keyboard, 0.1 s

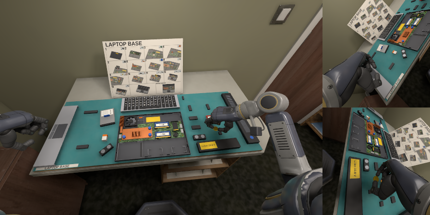R 238 522 324, 0 100 0, -91 0 42, 7, tips 18 31 107, 18 62 108, 6 44 63, -10 41 57, -21 41 52. L -383 387 205, 0 100 0, -34 0 -94, 7, tips 18 -31 106, 18 -63 108, 6 -44 74, -10 -40 66, -21 -39 60. Base. Camera 1430, 0 76 65, 100 0 0

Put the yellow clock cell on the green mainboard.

R> a26 r1 s1 x7 little -1 2 -2
